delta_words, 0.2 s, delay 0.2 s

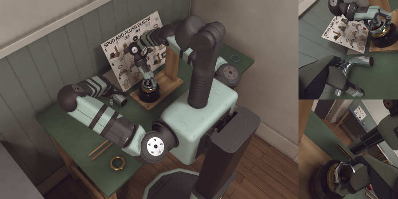R -3 1123 997, 1 100 -1, 60 -1 -80, 65, tips 13 1 104, 20 78 105, 5 79 105, -8 34 55. L -189 1066 855, 0 100 0, 18 0 -98, 76, tips 13 5 105, 18 -84 105, 3 -84 105, -10 -84 102. Base. Camera 2013, 0 79 62, 100 0 0

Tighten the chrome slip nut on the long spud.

R right 0 close 18t502534495i499481500m500481498r500500495 L right 0t500500500i500500500m500500500r500500500 B500500500
